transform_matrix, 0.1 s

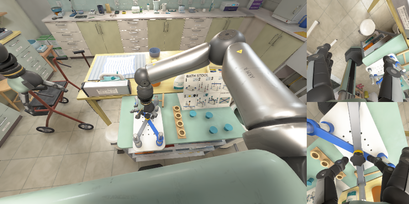R 460 -27 172, 0 0 -100, 56 83 0, 47, tips 0 -33 145, 23 102 130, 0 31 147, -23 102 129. L 516 430 365, -1 0 -100, 65 -76 -1, 126, tips 0 76 145, 23 -74 147, 0 -74 147, -23 -74 147. Base. Camera 128 -9 762, 59 -10 -80, -16 -99 0
right matrix: -0.831 0.557 -0.003 0.460 0.557 0.831 -0.003 -0.027 0.001 -0.004 -1.000 0.172; gripper: 0.047; thumb: 0.000 -0.033 0.145; index: 0.023 0.102 0.130; middle: 0.000 0.031 0.147; ring: -0.023 0.102 0.129
left matrix: 0.756 0.654 -0.005 0.516 0.654 -0.756 0.003 0.430 -0.002 -0.005 -1.000 0.365; gripper: 0.126; thumb: 0.000 0.076 0.145; index: 0.023 -0.074 0.147; middle: 0.000 -0.074 0.147; ring: -0.023 -0.074 0.147
base: 0.000 0.000 0.000

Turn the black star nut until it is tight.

right matrix: -0.993 0.119 -0.002 0.460 0.119 0.993 -0.004 -0.026 0.002 -0.004 -1.000 0.173; gripper: 0.046
left matrix: 0.757 0.654 -0.005 0.517 0.654 -0.757 0.003 0.429 -0.002 -0.005 -1.000 0.365
